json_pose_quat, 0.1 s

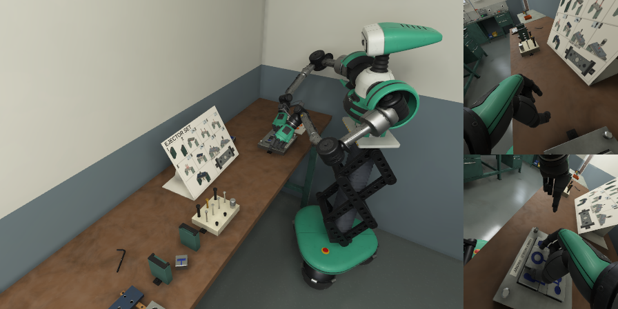R 368 -149 904, -18 14 -97, 51 86 3, 32, tips 15 14 124, 15 77 125, 6 45 63, -10 43 56, -22 42 51. L 450 16 950, 35 -18 -92, -50 -87 -2, 25, tips 15 -19 124, 15 -75 125, 7 -43 74, -10 -40 66, -21 -39 60. Base. Camera 630 1294 1789, 2 -82 -57, -100 -3 0
{"right": {"position": [0.368, -0.149, 0.904], "rotation": [0.105, -0.261, -0.959, -0.043], "gripper": 0.032, "thumb": [0.015, 0.014, 0.124], "index": [0.015, 0.077, 0.125], "middle": [0.006, 0.045, 0.063], "ring": [-0.010, 0.043, 0.056], "little": [-0.022, 0.042, 0.051]}, "left": {"position": [0.450, 0.016, 0.950], "rotation": [0.042, 0.946, -0.254, 0.199], "gripper": 0.025, "thumb": [0.015, -0.019, 0.124], "index": [0.015, -0.075, 0.125], "middle": [0.007, -0.043, 0.074], "ring": [-0.010, -0.040, 0.066], "little": [-0.021, -0.039, 0.060]}, "base": [0.000, 0.000, 0.000]}

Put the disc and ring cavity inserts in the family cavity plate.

{"right": {"position": [0.368, -0.149, 0.902], "gripper": 0.017, "thumb": [0.016, 0.026, 0.122], "index": [0.016, 0.065, 0.123], "ring": [-0.011, 0.042, 0.056], "little": [-0.021, 0.041, 0.052]}, "left": {"position": [0.450, 0.017, 0.950]}}
